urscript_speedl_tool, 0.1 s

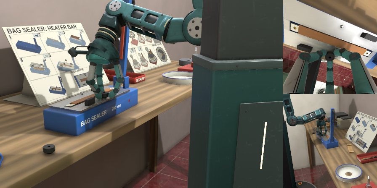R -112 243 923, 0 100 0, 61 0 79, 25, tips 0 -20 153, 19 11 153, -19 11 153. Base. Camera 326, 0 26 97, 100 0 0

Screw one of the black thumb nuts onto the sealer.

speedl(in_tool([-0.003, 0.003, 0.000, -0.05, 0.02, 2.05]), a=5)
rq_move(241)
set_thumb([0.000, 0.013, -0.005])
set_index([0.000, 0.000, 0.000])
set_middle([0.012, -0.004, -0.005])
set_base([0.000, 0.000, 0.00])
